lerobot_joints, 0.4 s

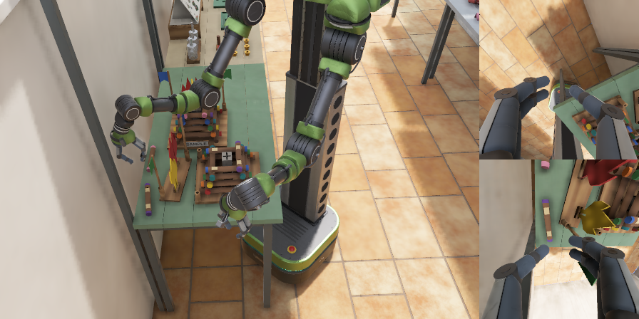R joints 7 32 82 -8 -86 -154, 665 -290 1060, -13 19 -97, -82 53 21, 30, tips 0 -24 145, 12 23 146, -12 23 147. L joints 10 36 78 43 -109 104, 659 249 1084, 0 0 -100, 13 -99 0, 30, tips 0 24 146, 12 -23 147, -12 -23 147. Torso joints 748. Base. Camera 1201 845 2203, -49 -51 -71, -69 73 -4
{"right_j1.pos": 7.2, "right_j2.pos": 31.8, "right_j3.pos": 81.7, "right_j4.pos": -8.3, "right_j5.pos": -86.3, "right_j6.pos": -153.7, "right_grip.pos": 24, "right_thumb_x.pos": 0.0, "right_thumb_y.pos": -24.0, "right_thumb_z.pos": 145.4, "right_index_x.pos": 11.5, "right_index_y.pos": 23.1, "right_index_z.pos": 146.3, "right_middle_x.pos": -11.5, "right_middle_y.pos": 23.0, "right_middle_z.pos": 146.6, "left_j1.pos": 10.1, "left_j2.pos": 35.5, "left_j3.pos": 77.6, "left_j4.pos": 42.7, "left_j5.pos": -109.0, "left_j6.pos": 103.6, "left_grip.pos": 24, "left_thumb_x.pos": 0.0, "left_thumb_y.pos": 24.4, "left_thumb_z.pos": 145.7, "left_index_x.pos": 11.5, "left_index_y.pos": -22.9, "left_index_z.pos": 146.7, "left_middle_x.pos": -11.5, "left_middle_y.pos": -23.2, "left_middle_z.pos": 146.7, "t1.pos": 747.7, "forward.pos": 0.0, "left.pos": 0.0, "turn_left.pos": 0.0}

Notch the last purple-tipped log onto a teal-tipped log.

{"right_j1.pos": 7.8, "right_j2.pos": 30.0, "right_j3.pos": 65.0, "right_j4.pos": -7.6, "right_j5.pos": -69.5, "right_j6.pos": -150.3, "right_grip.pos": 24, "right_thumb_x.pos": 0.0, "right_thumb_y.pos": -24.0, "right_thumb_z.pos": 145.4, "right_index_x.pos": 11.5, "right_index_y.pos": 23.3, "right_index_z.pos": 146.3, "right_middle_x.pos": -11.5, "right_middle_y.pos": 22.5, "right_middle_z.pos": 146.6, "left_j1.pos": 10.1, "left_j2.pos": 35.5, "left_j3.pos": 77.6, "left_j4.pos": 42.7, "left_j5.pos": -109.0, "left_j6.pos": 103.6, "left_grip.pos": 24, "left_thumb_x.pos": 0.0, "left_thumb_y.pos": 24.0, "left_thumb_z.pos": 145.9, "left_index_x.pos": 11.5, "left_index_y.pos": -23.0, "left_index_z.pos": 146.7, "left_middle_x.pos": -11.5, "left_middle_y.pos": -23.4, "left_middle_z.pos": 146.7, "t1.pos": 747.7, "forward.pos": -0.1, "left.pos": 0.1, "turn_left.pos": 0.0}
